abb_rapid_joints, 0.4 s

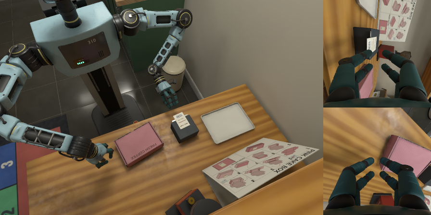R joints 97 37 -110 89 102 -67 -64, 522 -133 942, 2 16 -99, -39 91 14, 11, tips 18 -14 131, 19 14 131, -19 14 131, -19 -14 131. L joints 65 83 -126 134 -49 -65 -54, 419 294 914, 95 1 -30, 30 6 95, 20, tips 19 18 131, 19 -18 131, -19 -18 131, -19 18 131. Torso joints 728. Base. Camera 804 -8 1795, -40 24 -89, 49 87 2
T_ROB_R: MoveAbsJ [97.4,36.5,-109.9,88.8,101.7,-66.8,-64.5], vmax, fine, tool0;
T_ROB_R: g_MoveTo 11.3;
T_ROB_R: Set_thumb [18.5,-13.7,131.2];
T_ROB_R: Set_index [18.6,13.8,131.0];
T_ROB_R: Set_middle [-18.6,13.5,130.9];
T_ROB_R: Set_ring [-18.6,-14.2,130.9];
T_ROB_L: MoveAbsJ [64.6,83.1,-125.6,134.3,-49.2,-64.9,-54.2], vmax, fine, tool0;
T_ROB_L: g_MoveTo 20.4;
T_ROB_L: Set_thumb [18.6,18.3,131.3];
T_ROB_L: Set_index [18.6,-18.3,131.3];
T_ROB_L: Set_middle [-18.6,-18.1,131.2];
T_ROB_L: Set_ring [-18.6,18.1,131.3];
Set_torso [727.9];
Set_base [0.0,0.0,0.0];

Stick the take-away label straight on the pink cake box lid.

T_ROB_R: g_MoveTo 11.5;
T_ROB_R: Set_thumb [18.5,-13.6,131.2];
T_ROB_R: Set_index [18.6,14.1,131.1];
T_ROB_R: Set_middle [-18.6,13.8,131.0];
T_ROB_R: Set_ring [-18.6,-13.7,131.1];
T_ROB_L: MoveAbsJ [60.8,84.5,-124.4,131.0,-58.9,-62.7,-51.6], vmax, fine, tool0;
T_ROB_L: Set_thumb [18.6,18.6,130.6];
T_ROB_L: Set_index [18.6,-18.5,130.9];
T_ROB_L: Set_middle [-18.6,-18.2,131.0];
T_ROB_L: Set_ring [-18.6,18.5,131.0];
Set_base [0.0,0.1,0.0];
